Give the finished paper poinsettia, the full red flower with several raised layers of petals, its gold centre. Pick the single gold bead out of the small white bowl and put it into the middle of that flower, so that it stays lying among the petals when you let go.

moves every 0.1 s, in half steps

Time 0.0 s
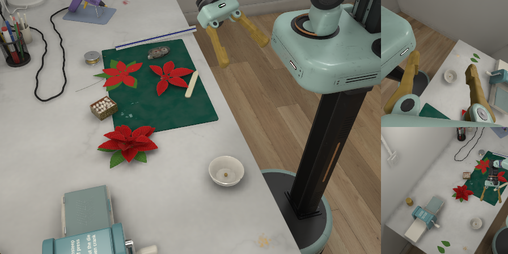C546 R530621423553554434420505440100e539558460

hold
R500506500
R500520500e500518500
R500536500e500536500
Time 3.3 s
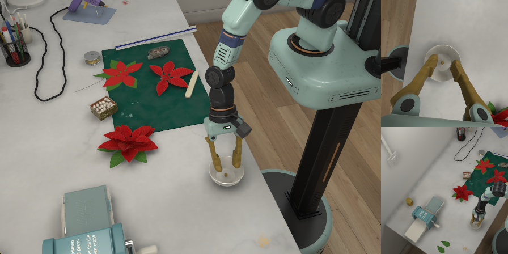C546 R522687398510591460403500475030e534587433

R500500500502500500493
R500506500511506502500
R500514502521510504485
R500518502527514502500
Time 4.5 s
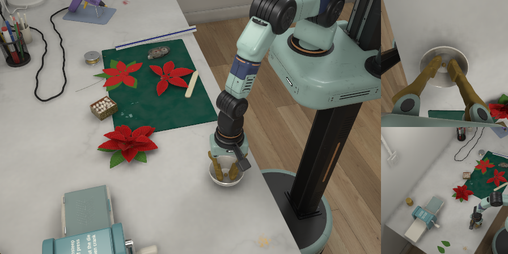C546 R522697399500600493400500494015e540595421

hold
hold
R500502500
R500500500
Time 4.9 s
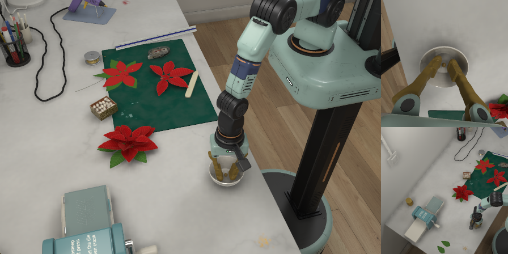C546 R522697399500600493400500494015e540595421

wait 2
R500502500
hold
R500502500500500500493
hold
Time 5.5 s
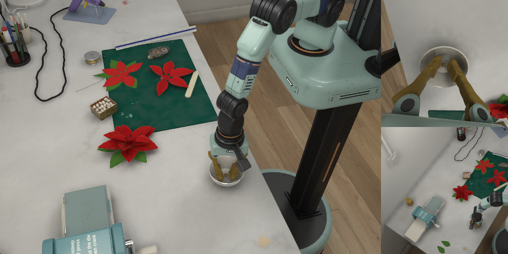C546 R522697399500600493400500494015e540594421

hold
hold
hold
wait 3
R500496500
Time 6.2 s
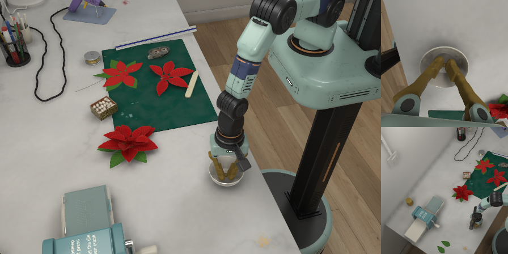C546 R522697399500600493400500494007e540594421

R498486502500502500500
R497468505498504500500
R491454506494506501500
R484452510485514505500
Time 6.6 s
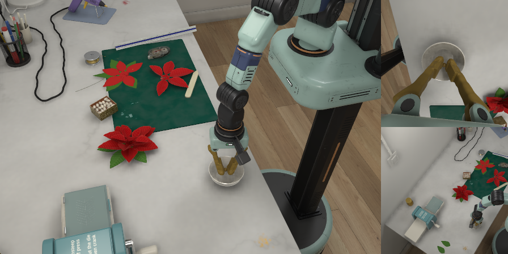C546 R522692399500600492400499496007e541589424

R481460514477520507500
R477470517479522507500
R475478518483518506500
R477484517485516505500
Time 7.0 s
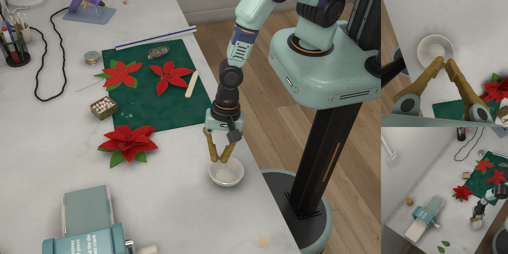C546 R517684402493597476401495511007e540582431

R475486518485516507500
R472486520485516507500
R470486523483516508500
R463488526481520508500
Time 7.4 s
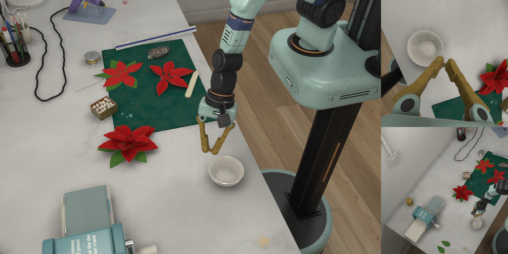C546 R511681407485593467403493524007e538579437

R450488533477524509500
R441490541475524509500
R436490544474526512500
R432494547474526512500
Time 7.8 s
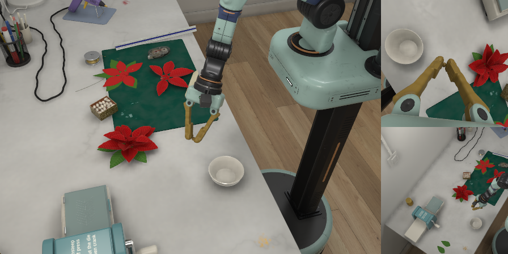C546 R499679415472584454410493542007e532581447

R431498549474526512500
R431502549474526512500
R429504552475528509500
R434504547477526509500
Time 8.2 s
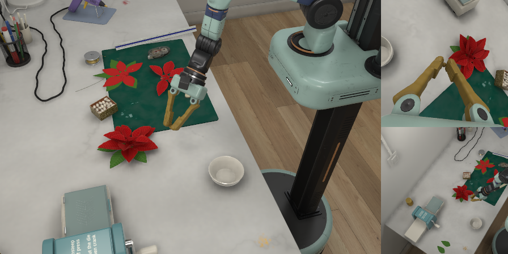C546 R486679424458573446419496558007e526588458

R445504540481520508500
R463504526487514507500
hold
R496500501
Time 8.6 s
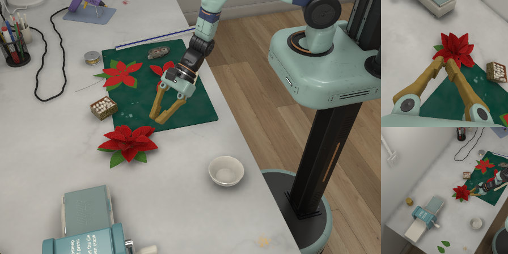C546 R476680432448564444427500568007e524594463

hold
hold
R485502497
R461502490
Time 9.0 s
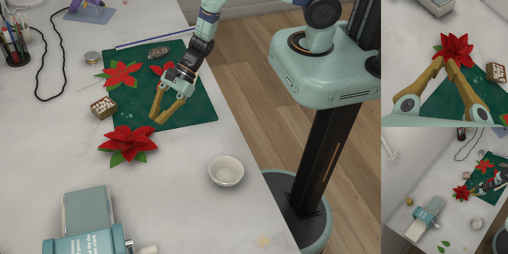C546 R476680432447564444427500568007e524594463

R444504485502500498500
R439510484
R444518487
R453526491502500500500
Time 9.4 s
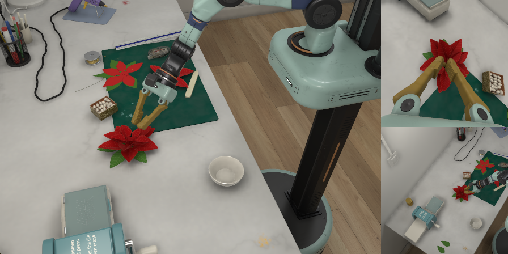C546 R463682428449565444427500568007e522602460

R466530495
R479534496502502500500
R489534496
R496528499
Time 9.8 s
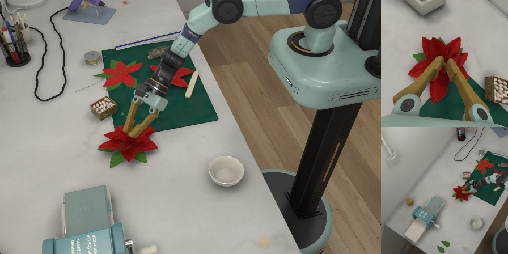C546 R458689427449566445427500568007e521611459

R498522500
R498516500502500500500
R500510500
hold
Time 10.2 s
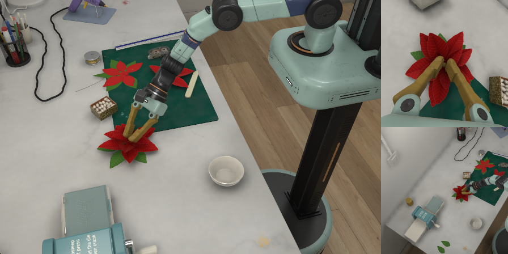C546 R458693427449567446427500568007e521615459

hold
hold
hold
R498500500500500498506
hold
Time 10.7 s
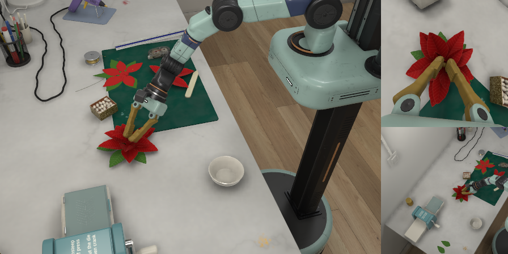C546 R458693427449567446427500568007e521615459

R500500500500500500500
hold
hold
hold
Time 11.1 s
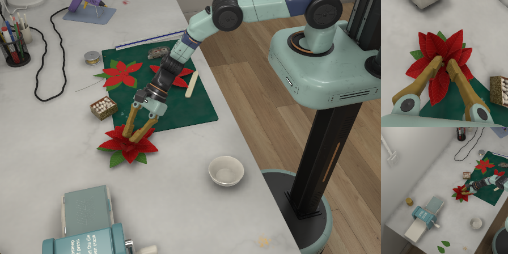C546 R458693427449567446427500568012e521615459

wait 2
R500496500
R502484502496500503500
R508466509495500505500
R514450516493500506500
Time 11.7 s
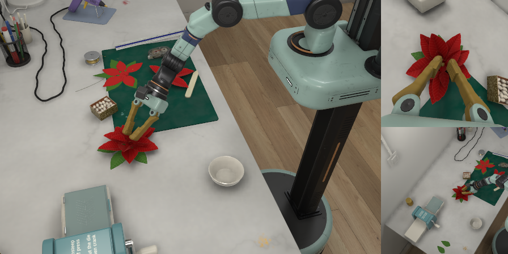C546 R458689428448565445427500569013e521611460

R524440526493500506531
R534434534491500508500
R536438537491500508540
R534450536493498506540
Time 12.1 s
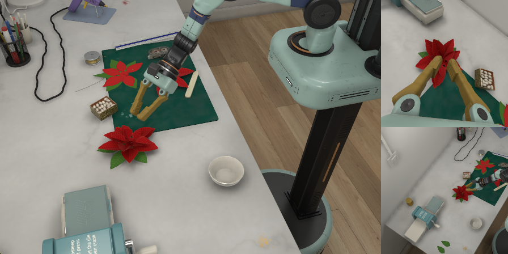C546 R465676435444559442428500569013e524597466

R524466526496498503540
R511486512498500500531
hold
R500500500
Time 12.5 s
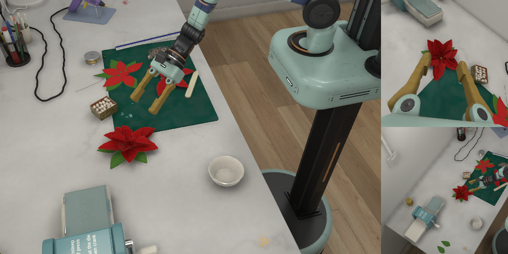C546 R468672438444557441428500569057e525593469

hold
hold
hold
hold
